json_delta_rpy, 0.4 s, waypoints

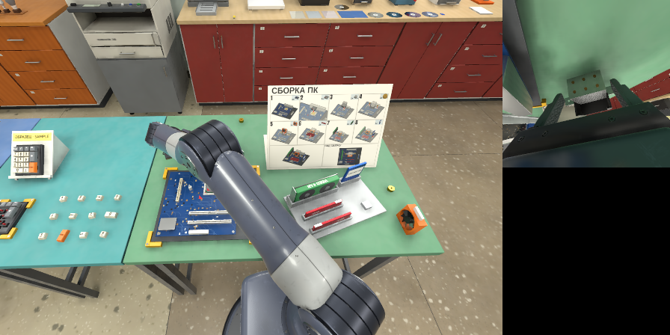R 612 310 43, 41 -56 -72, 80 59 0, 90. Base. Head 0 52. Camera 17 155 688, 62 0 -79, 0 -100 0

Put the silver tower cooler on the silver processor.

{"arm": {"position": {"x": -2.7, "y": 3.4, "z": -1.6}, "rotation": {"roll": -3.4, "pitch": -2.4, "yaw": 0.0}}, "base": {"forward": 0.2, "left": 0.2, "turn_left": 0.0}}
